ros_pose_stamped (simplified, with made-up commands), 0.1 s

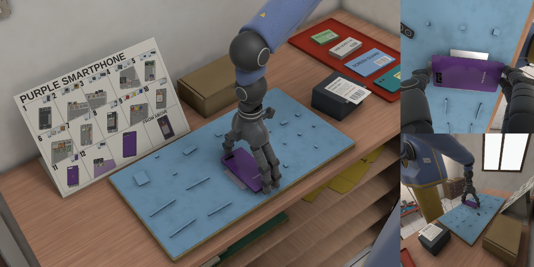R 601 -11 45, 1 3 -100, -100 7 0, 151, tips 0 -87 177, 15 86 178, -15 85 178. Camera -46 645 1034, 58 -45 -68, -67 -74 -8
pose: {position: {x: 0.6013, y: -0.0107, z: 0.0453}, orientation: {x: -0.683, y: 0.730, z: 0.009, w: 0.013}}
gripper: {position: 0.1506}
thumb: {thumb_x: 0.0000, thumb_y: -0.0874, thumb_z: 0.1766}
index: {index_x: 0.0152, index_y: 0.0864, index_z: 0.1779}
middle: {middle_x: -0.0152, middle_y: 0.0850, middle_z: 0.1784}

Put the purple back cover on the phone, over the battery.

pose: {position: {x: 0.6011, y: -0.0107, z: 0.0453}, orientation: {x: -0.683, y: 0.730, z: 0.010, w: 0.013}}
gripper: {position: 0.1356}
thumb: {thumb_x: 0.0000, thumb_y: -0.0844, thumb_z: 0.1776}
index: {index_x: 0.0152, index_y: 0.0834, index_z: 0.1789}
middle: {middle_x: -0.0152, middle_y: 0.0830, middle_z: 0.1794}
